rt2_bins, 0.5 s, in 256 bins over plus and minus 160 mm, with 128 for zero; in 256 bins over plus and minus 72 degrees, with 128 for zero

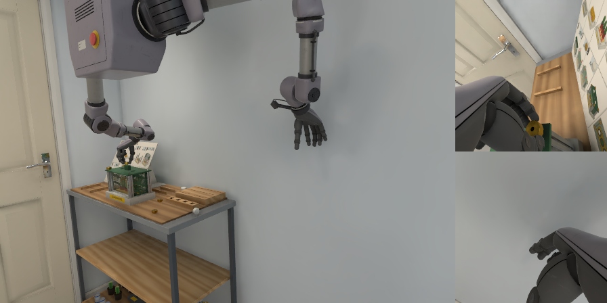R 487 -386 319, 0 0 -100, 100 0 0, 96, tips 15 -12 123, 26 105 124, 5 106 125, -16 106 122, -40 102 103. L 340 618 188, -5 0 -100, 50 -86 -3, 19, tips 15 -30 124, 22 -64 126, 5 -64 125, -12 -43 56, -28 -40 51. Base. Camera -472 -865 453, 74 66 -14, 66 -75 -4

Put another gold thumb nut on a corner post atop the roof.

0 128 128 128 128 128 128 0 128 128 128 128 128 128 128 128 128 128 128 128 128 128 128 128 128 122 128 128 127 243 128 130 129 129 127 128 128 127 128 128 128 128 128 128 128 128 128 128
